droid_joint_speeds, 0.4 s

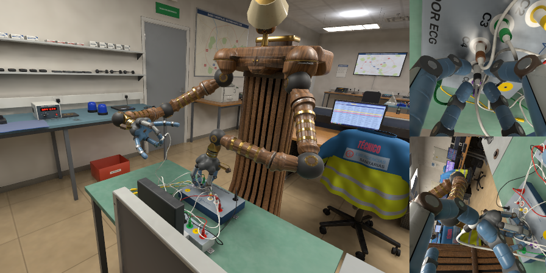R joints 53 57 -78 82 133 -82 124, 667 -117 336, -25 95 -19, -40 -28 -88, 4, tips 0 -11 163, 116 0 176, 0 12 163, -115 0 177. L joints 45 48 -106 121 44 -85 -37, 483 -22 75, 9 -24 -97, 43 88 -18, 29, tips 0 25 179, 26 0 179, 0 -24 179, -25 0 179. Torso joints 397. Base. Camera 1218 665 661, -70 -65 -30, -69 72 5

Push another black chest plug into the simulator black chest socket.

[0.00, 0.00, 0.00, 0.00, 0.00, 0.00, 0.00, 1.00, 0.000, 0.000, 0.000, 0.000, 0.000, 0.000, 0.000, 0.000, 0.000, 0.000, 0.000, 0.000, -0.41, 0.22, 0.46, 0.04, 0.40, -0.55, 0.22, 0.73, 0.000, 0.024, -0.001, 0.014, 0.000, -0.001, 0.000, -0.018, -0.001, -0.009, 0.001, -0.002, 0.002, 0.000, 0.000, 0.000]
